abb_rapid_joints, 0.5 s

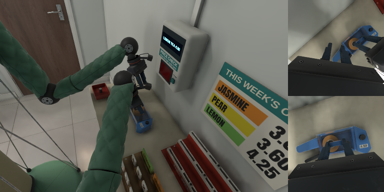R joints 39 24 -67 109 -155 90 61, 672 34 915, 38 5 -92, 14 -99 0, 39. L joints 12 0 -4 114 18 -104 147, 716 147 980, 32 -31 -90, -70 -71 0, 27. Torso joints 881. Camera 512 -460 1470, 25 70 -67, 96 -27 8
T_ROB_R: MoveAbsJ [38.7,24.5,-67.1,109.3,-155.0,89.6,60.8], vmax, fine, tool0;
T_ROB_R: g_MoveTo 38.9;
T_ROB_L: MoveAbsJ [11.9,0.3,-3.6,113.8,18.4,-104.0,146.8], vmax, fine, tool0;
T_ROB_L: g_MoveTo 26.9;
Set_torso [881.1];

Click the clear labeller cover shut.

T_ROB_R: MoveAbsJ [38.9,24.5,-66.8,109.7,-154.3,90.3,60.8], vmax, fine, tool0;
T_ROB_R: g_MoveTo 0.0;
T_ROB_L: MoveAbsJ [11.9,0.3,-3.6,114.1,18.4,-104.2,146.8], vmax, fine, tool0;
Set_torso [880.2];
